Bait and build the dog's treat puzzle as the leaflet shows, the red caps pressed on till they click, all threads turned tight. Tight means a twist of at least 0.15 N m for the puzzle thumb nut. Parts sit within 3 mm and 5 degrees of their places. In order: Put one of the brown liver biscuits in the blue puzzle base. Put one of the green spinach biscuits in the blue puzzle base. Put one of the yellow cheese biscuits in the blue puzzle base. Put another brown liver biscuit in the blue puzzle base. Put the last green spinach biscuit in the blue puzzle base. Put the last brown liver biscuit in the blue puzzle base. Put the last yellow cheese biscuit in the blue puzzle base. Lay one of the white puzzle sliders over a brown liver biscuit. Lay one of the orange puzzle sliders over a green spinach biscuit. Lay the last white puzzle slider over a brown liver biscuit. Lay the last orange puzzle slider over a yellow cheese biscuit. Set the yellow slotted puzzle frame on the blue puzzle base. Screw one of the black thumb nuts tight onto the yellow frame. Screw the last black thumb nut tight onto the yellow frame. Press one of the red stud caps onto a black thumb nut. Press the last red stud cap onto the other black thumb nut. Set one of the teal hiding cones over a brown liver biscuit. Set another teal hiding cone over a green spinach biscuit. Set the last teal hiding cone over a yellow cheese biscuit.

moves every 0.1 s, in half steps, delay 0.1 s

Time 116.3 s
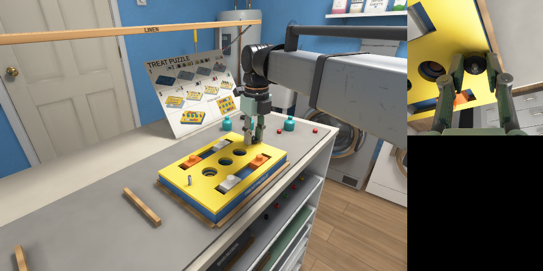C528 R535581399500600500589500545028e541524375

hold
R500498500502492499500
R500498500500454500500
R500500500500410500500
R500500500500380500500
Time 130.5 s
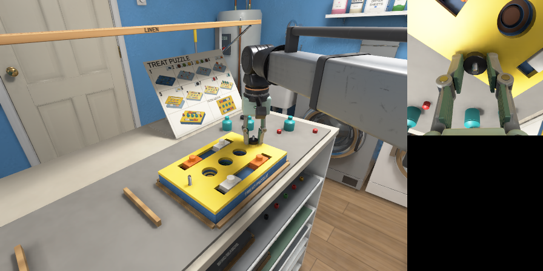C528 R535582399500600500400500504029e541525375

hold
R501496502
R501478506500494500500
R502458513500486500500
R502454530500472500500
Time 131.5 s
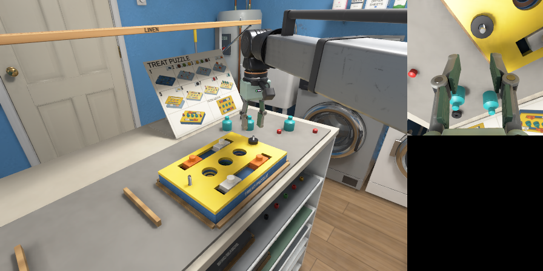C528 R536573410500600500403500475038e542517385

R506498566500456500500
R506500566500456500500
R506502566500456500500
R504504567500456500503
R504504567502456499500
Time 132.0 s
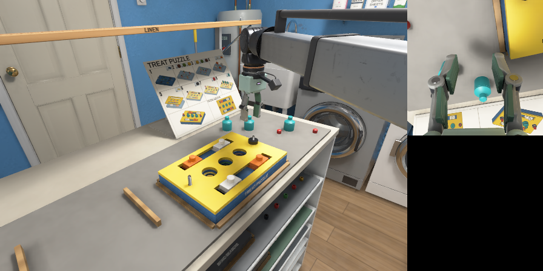C528 R537573425500600500418500443043e542517401

R506504566502456499500
R506504566500456500500
R506504566500456500500
R506506566500456500500
R506506566500456500500
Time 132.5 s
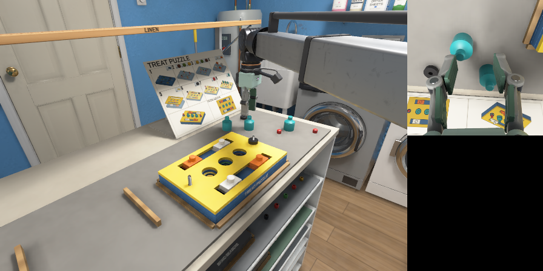C528 R538574440500600500443500418046e543518416

R506506566500456500500
R506508566500456500500
R505510564503456501500
R505514564503456501500
R506522562500456500500
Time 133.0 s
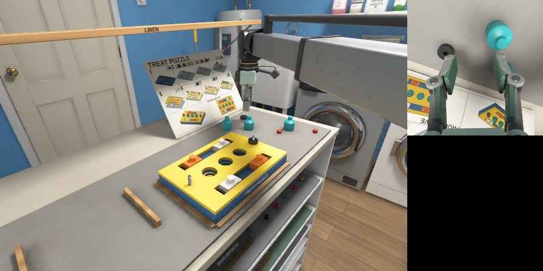C528 R539575456500600500475500403046e544519431

R506530557500458500500
R504540545500460500500
R502542530500462500500
R502532517500474500500
hold
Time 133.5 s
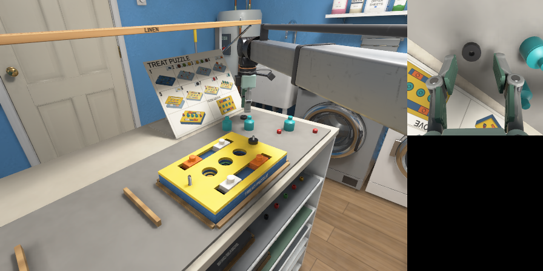C528 R540583467500600500508500400046e545526443

hold
hold
hold
R493514499
R487526500
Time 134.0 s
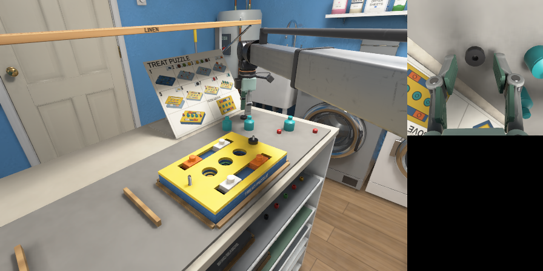C528 R541585468500600500513500401046e545527444

R488534499
R494532501
R500524500
R500514500
hold
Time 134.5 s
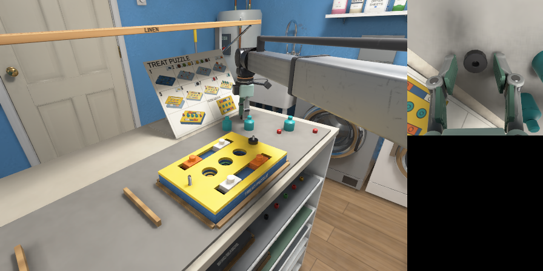C528 R539591468500600500513500401046e543533444

hold
R500500500500500500460
R500500500500500500460
R500500500500500500460
hold
R500500500500500500467
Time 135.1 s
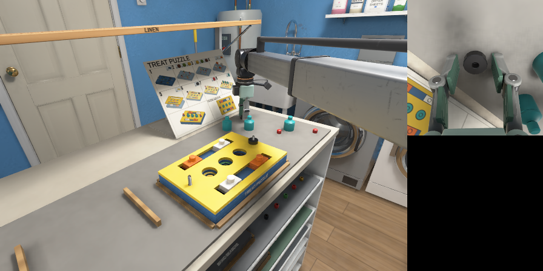C528 R539591468500600500513500401033e543533444

hold
hold
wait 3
R497470495500492500500
R494440487500482500500
R485416465500468500500
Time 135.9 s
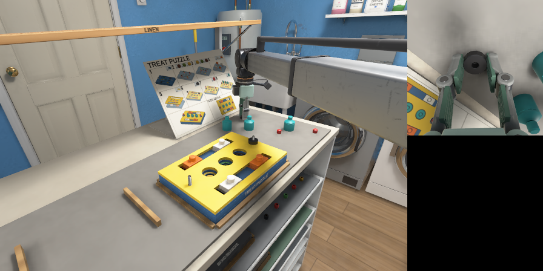C528 R539590468500600500515500401029e543532443

R475416441500460500500
R464430418500456500500
R458448402500456500500
R454466393500456500500
R452478390500456500500
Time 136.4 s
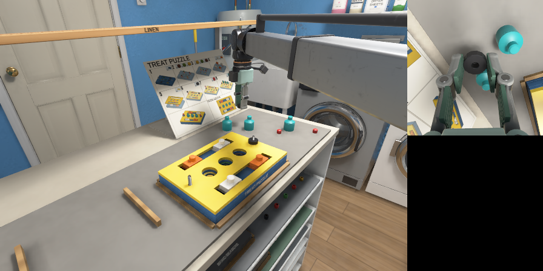C528 R533573454500600500543500410029e538517429

R451486388500454500500
R451492388500454500500
R451496388498456501500
R451500388498456501500
R450500386500456500500
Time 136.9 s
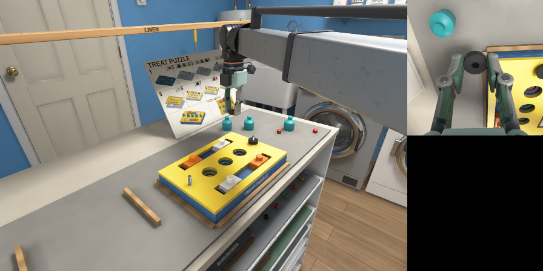C528 R522570428500600500572500431029e529514404

R450500386500454500500
R450500386500454500500
R451502388498456501500
R451502388498456501500
R451500388498456501500
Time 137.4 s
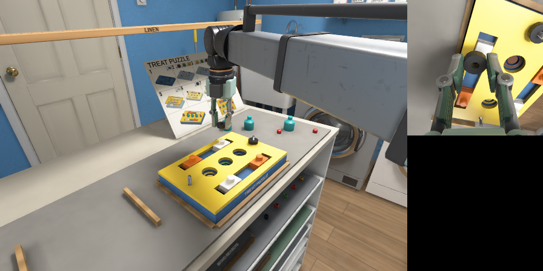C528 R510570402500600501592500461029e520515378

R451500388500456500500
R450500386500454500500
R450500386500454500500
R451502388498456501500
R454504393498458501500
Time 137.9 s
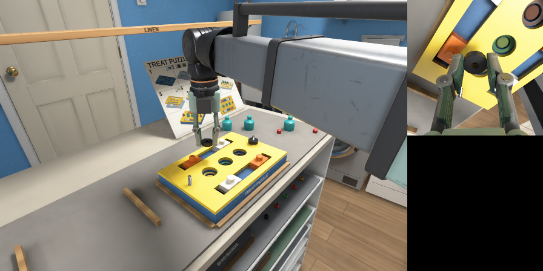C528 R499570376500600501600500496029e511515354

R458506402498462501500
R467512420500468500500
R476514443500476500500
R487512469500486500500
hold
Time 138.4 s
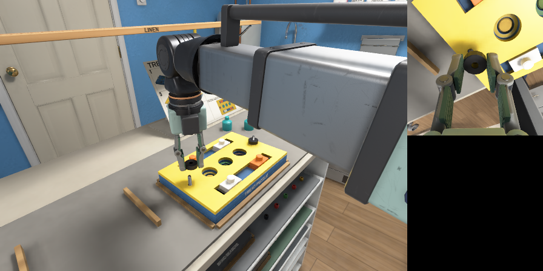C528 R490572355500600501597500524029e505517334

hold
hold
R500504500
R500512500
R500524500
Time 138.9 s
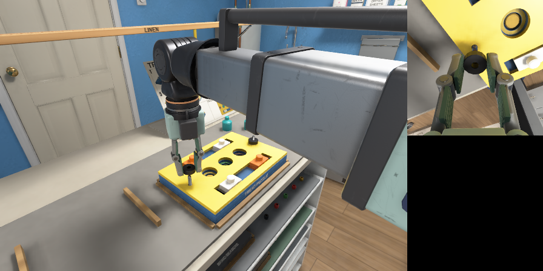C528 R490574354500600500596500527029e504518333

R500532500
R500534500
R500528500
R500518500
R500510500500506500504
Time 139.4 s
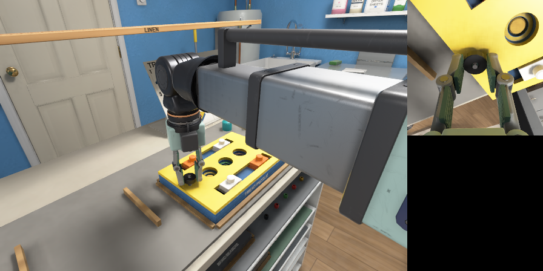C528 R490580354500600500596500527029e504523333

R500504500500544500500
R500502500500588500500
R501502502500618500500
R501502502500626500500
R501502502500628500500
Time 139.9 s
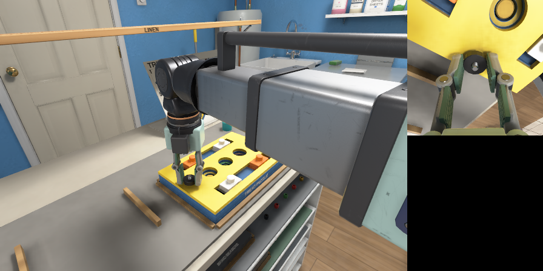C528 R490580354500600500596500473029e504524333

R501502502500628500500
R500502500500630500500
R500502500500630500500
R500502500500630500500
R502502499500628500500
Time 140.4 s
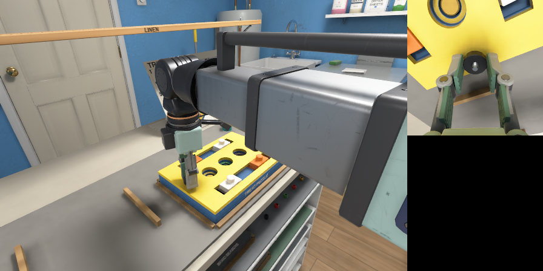C528 R489581354500600500527500404029e504524333

R502502499500628500500
R502502499500628500500
R502502499500630500500
R502502499500630500500
R502502499500630500500
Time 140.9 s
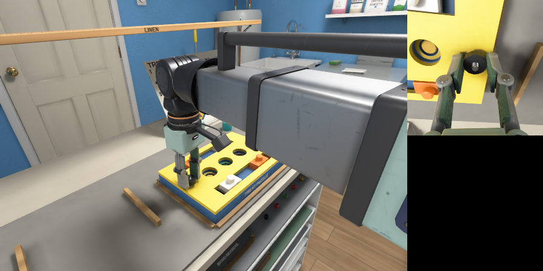C528 R489581354500600500432500427029e504524333

R502502499500628500500
R502502499500628500500
R502502499500628500500
R499502498500630500500
R499502498500630500500
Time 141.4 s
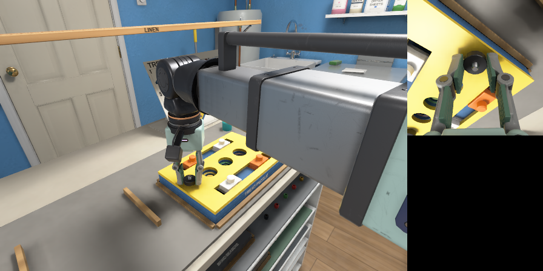C528 R490581354500600500402500520029e504524333

R499502498500628500500
R500502500500628500500
R500502500500628500500
R500502500498630501500
R500502500498630501500
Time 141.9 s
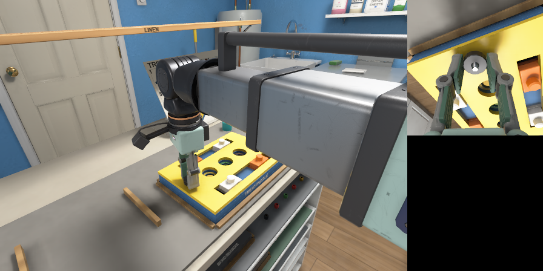C528 R490581354500600500466500594029e504524333

R500502500500628500500
R498502501500628500500
R498502501500622500500
R498502501500584500500
hold
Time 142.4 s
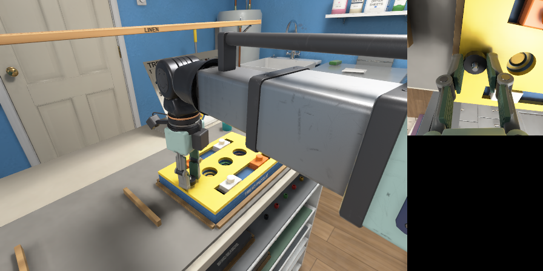C528 R490581354500600500564500577029e504524333

R500502500498512501500
hold
hold
R500502500500498500510
R500502500500498500509
hold
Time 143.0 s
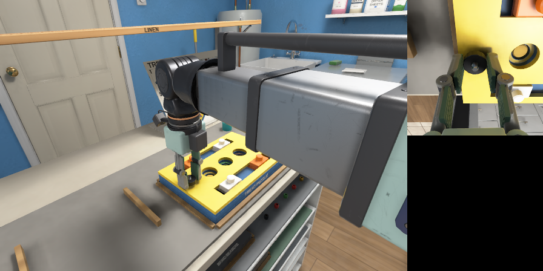C528 R490581354500600500568500573029e504524333

hold
R500500500500492500500
R500498500500454500500
R498498501500410500500
R500500500500380500500
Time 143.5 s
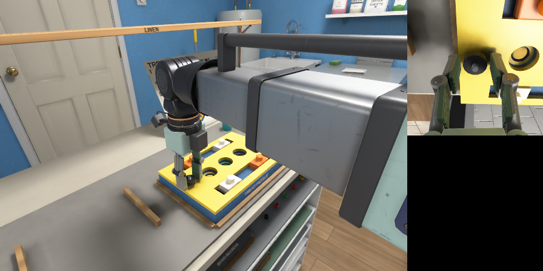C528 R490581354500600500561500580038e504524333

R500500500500370500500
R500500500500368500500
R500500500500368500500
R500500500500368500500
R500500500500368500500
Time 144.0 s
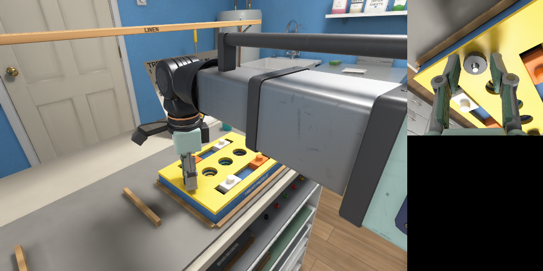C528 R490581354500600501466499594038e504524333

R500500500500368500500
R500500500499370498500
R500500500499370498500
R500500500500368500500
R500500500500368500500
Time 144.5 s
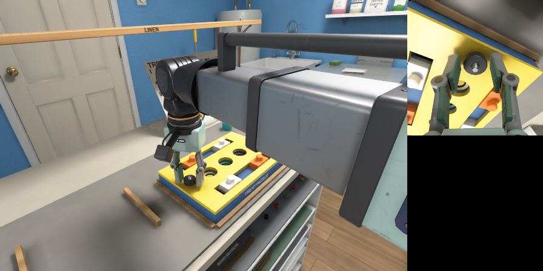C528 R490581354500600500402500518038e504524333

R500500500500368500500
R500500500500368500500
R500500500500368500500
R500500500500368500500
R500500500500370500500
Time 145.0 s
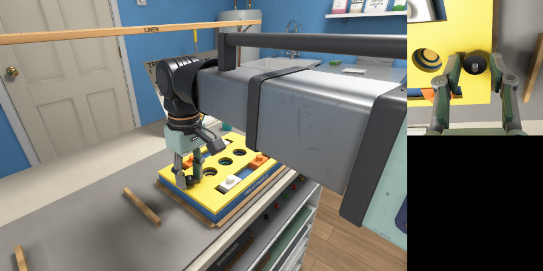C528 R490581354500600500443500418038e504524333

R500500500500370500500
R500500500500368500500
R500500500500368500500
R500500500500368500500
R500500500500368500500
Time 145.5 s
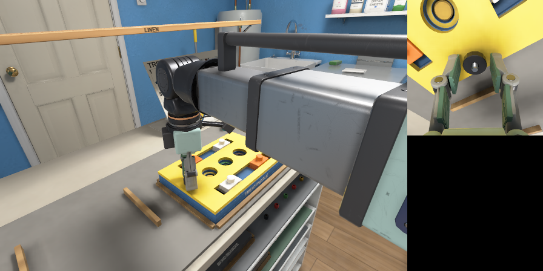C528 R490581354500600500543500410038e504524333

R500500500500368500500
R500500500500368500500
R500500500500368500500
R500500500500370500500
R500500500501376502500
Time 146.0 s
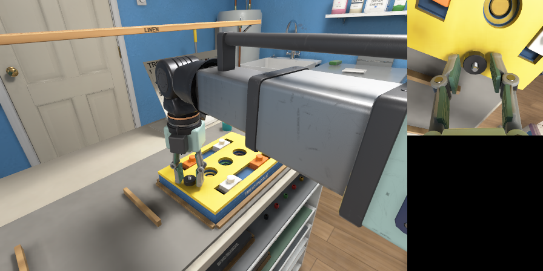C528 R490581354500600500598500482038e504524333

R500500500501416502500
R500500500500458500500
hold
R500500500500498500484
hold
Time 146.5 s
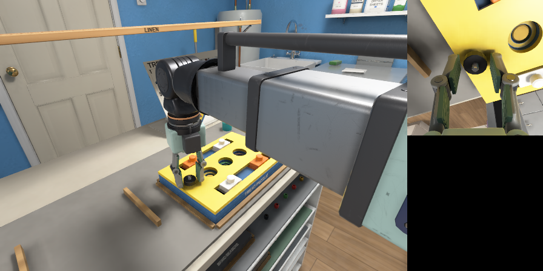C528 R490581354500600500592500539038e504524333

hold
hold
hold
hold
R500500500500546500500
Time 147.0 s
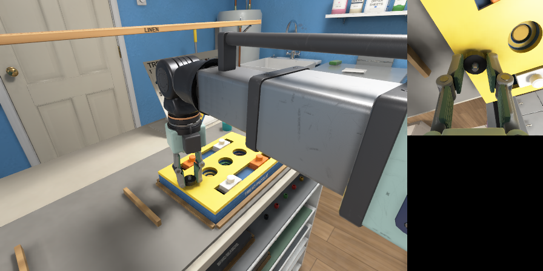C528 R490581354500600500592500539029e504524333

R500500500500594500500
R500500500500624500500
R500502500500630500500
R500500500500630500500
R500500500500632500500
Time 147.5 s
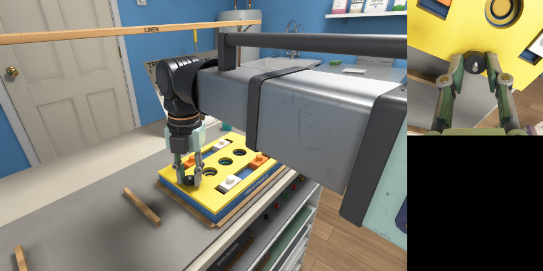C528 R490581354500600500593500464028e504524333

R500500500500632500500
R500500500500632500500
R500500500500632500500
R500500500500632500500
R500500500500632500500
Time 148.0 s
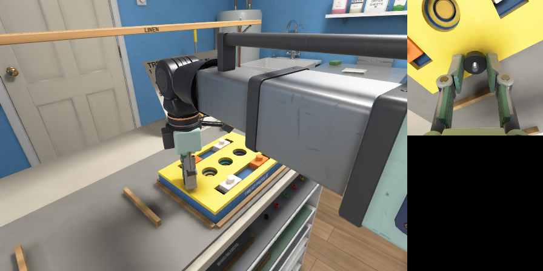C528 R489581354500600500515500401028e504524333

R500500500500632500500
R502500499500632500500
R502500499500632500500
R502502499500632500500
R500502500500630500500
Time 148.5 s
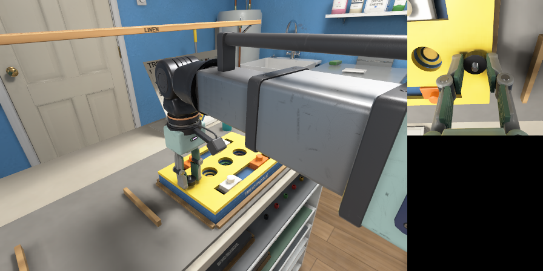C528 R489581354500600500422500437028e504524333

R500500500500630500500
R500500500500632500500
R500500500500632500500
R500500500500632500500
R500500500500632500500
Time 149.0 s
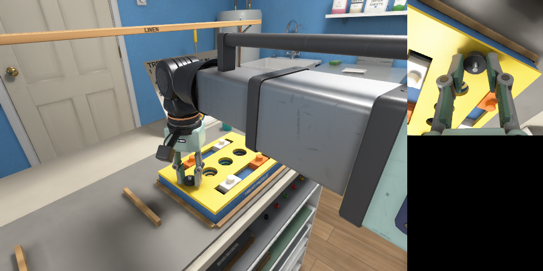C528 R490581354500600500407500535028e504524333

R500500500500632500500
R500500500500632500500
R500500500500632500500
R500500500500632500500
R500502500500632500500
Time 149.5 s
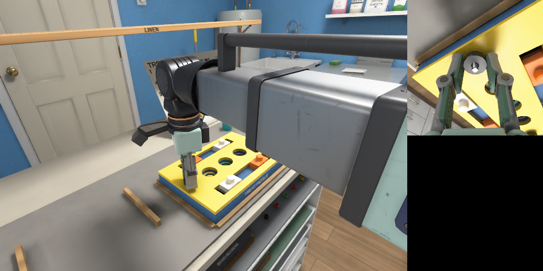C528 R490581354500600500494500600028e504524333

R500502500500632500500
R500502500500624500500
R500500500500584500500
R500500500500542500500
hold
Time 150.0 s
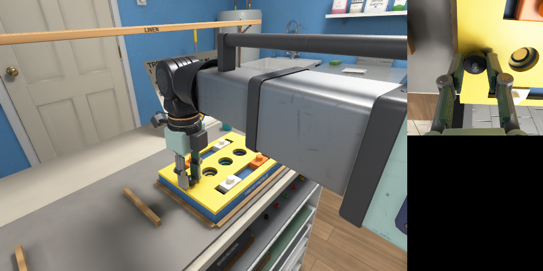C528 R490581354500600500566500576028e504524333

hold
hold
R500500500500498500510
hold
hold
hold
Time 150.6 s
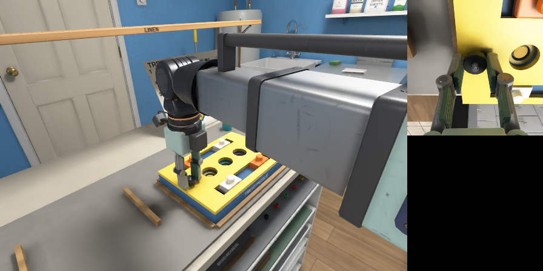C528 R490581354500600500567500574039e504524333

R500500500500494500500
R500500500500454500500
R500500500500410500500
R500500500500380500500
R500500500500372500500
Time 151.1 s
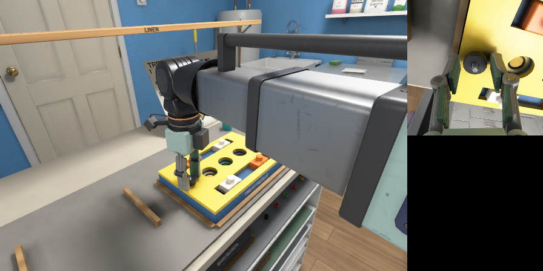C528 R490581354500600500537500593039e504524333

R500500500500370500500
R500500500500368500500
R500500500500368500500
R500500500500368500500
R500500500500368500500
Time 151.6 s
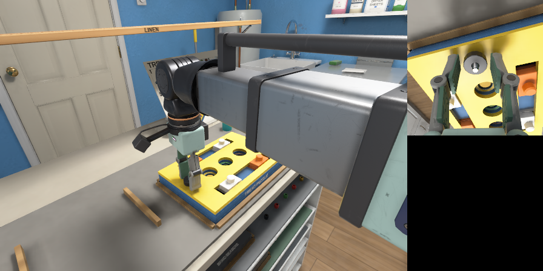C528 R490581354500600500439500579039e504524333

R500500500500368500500
R500500500500368500500
R500500500500368500500
R500500500500370500500
R500500500500370500500
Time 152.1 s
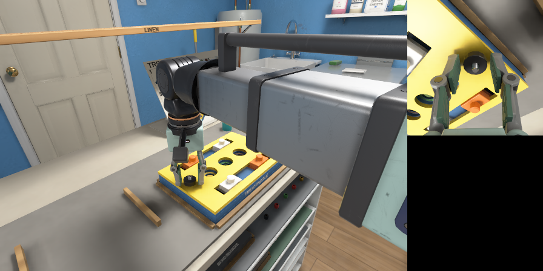C528 R490581354500600500401500487039e504524333

R500500500500368500500
R500500500500368500500
R500500500500368500500
R500502500502368499500
R500502500502368499500
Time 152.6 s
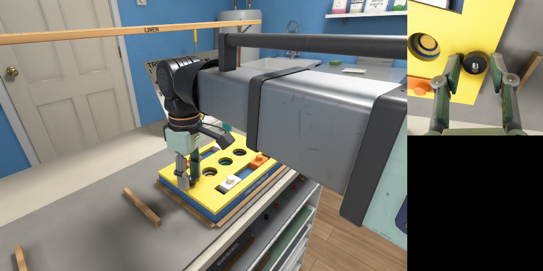C528 R490581354499600500462500408039e504524333

R500500500500368500500
R500500500500370500500
R500500500500370500500
R500500500500368500500
R500500500500368500500
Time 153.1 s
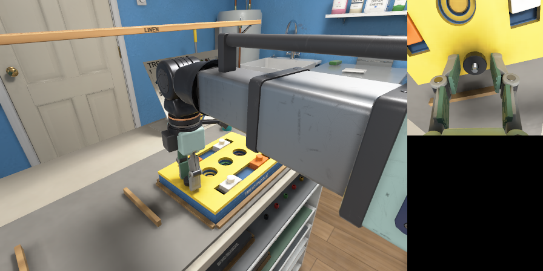C528 R490581354500600500560500420039e504524333

R500500500500368500500
R500500500500368500500
R500500500500368500500
R500500500500376500500
R500500500500416500500
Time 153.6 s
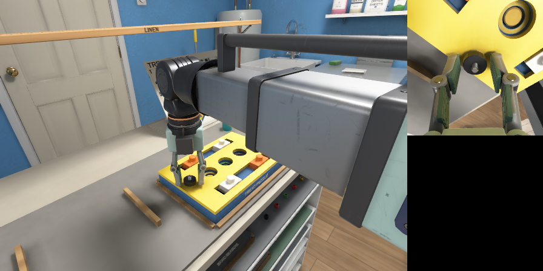C528 R490581354500600500599500512039e504524333

R500500500500460500500
hold
R500500500501498502483
hold
hold
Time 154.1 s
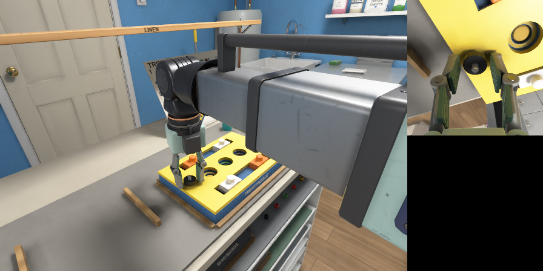C528 R490581354500600500592500539039e504524333

hold
hold
hold
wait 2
R500500500500546500500
R500500500500592500500
